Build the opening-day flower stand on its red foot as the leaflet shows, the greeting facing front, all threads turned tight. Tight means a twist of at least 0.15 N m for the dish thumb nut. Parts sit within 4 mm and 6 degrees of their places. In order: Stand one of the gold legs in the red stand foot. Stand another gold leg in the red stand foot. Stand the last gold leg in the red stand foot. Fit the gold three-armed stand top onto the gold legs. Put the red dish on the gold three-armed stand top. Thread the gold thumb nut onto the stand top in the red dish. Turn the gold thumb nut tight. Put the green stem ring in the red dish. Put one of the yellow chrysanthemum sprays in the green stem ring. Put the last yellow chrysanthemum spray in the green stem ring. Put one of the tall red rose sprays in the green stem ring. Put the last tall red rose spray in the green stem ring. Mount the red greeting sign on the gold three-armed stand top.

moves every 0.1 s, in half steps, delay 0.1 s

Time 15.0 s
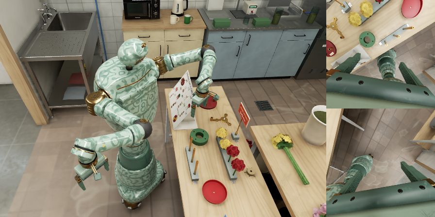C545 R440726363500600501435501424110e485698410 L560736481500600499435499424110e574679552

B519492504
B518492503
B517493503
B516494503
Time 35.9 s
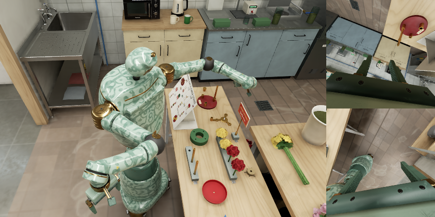C545 R454726342500600501437501422110e499698391 L645748563502563578403520487050e582707558

L528510396484488494500
L522514394483488492500
L515516393483488492500
L504516394483488492500
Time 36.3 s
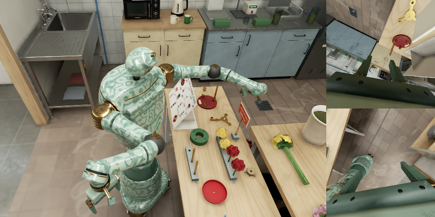C545 R454726342500600501437501422110e499698391 L650751543498571571405521476050e587707536

L491516393483488492500
L477516396481486491500
L463516400481486491500
L448518408480486493500
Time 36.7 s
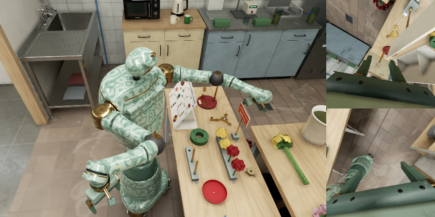C545 R454726342500600501437501422110e499698391 L647754520496580560409522464050e588707526

L434518414480486493500
L424516424481486494500
L416514432483486495500
L410516438483486495500
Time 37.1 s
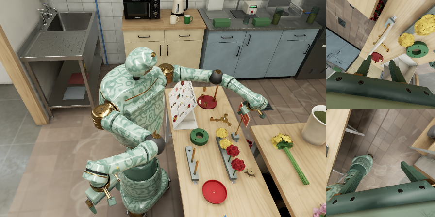C545 R454726342500600501437501422110e499698391 L632758501495587548415521452050e588705531

L408514441483486495500
L405514444484488497500
L404514449484488497500
L402514450484488497500
